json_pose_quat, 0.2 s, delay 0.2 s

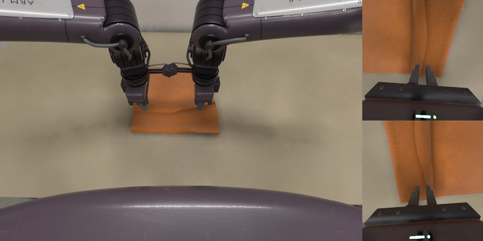R 454 -61 260, 0 0 -100, 100 -1 0, 16. L 453 120 259, 1 0 -100, -100 1 -1, 16. Base. Head 0 60. Camera 123 0 730, 49 0 -87, 0 -100 0
{"right": {"position": [0.454, -0.061, 0.260], "rotation": [0.003, 0.711, 0.704, 0.000], "gripper": 0.016}, "left": {"position": [0.453, 0.120, 0.259], "rotation": [0.004, -0.705, 0.709, -0.002], "gripper": 0.016}, "base": [0.000, 0.000, 0.000], "head": [0.000, 1.049]}

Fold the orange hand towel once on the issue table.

{"right": {"position": [0.434, -0.055, 0.238], "rotation": [0.001, 0.710, 0.705, 0.000]}, "left": {"position": [0.435, 0.116, 0.237], "rotation": [0.003, -0.705, 0.709, -0.001]}, "head": [-0.002, 1.050]}
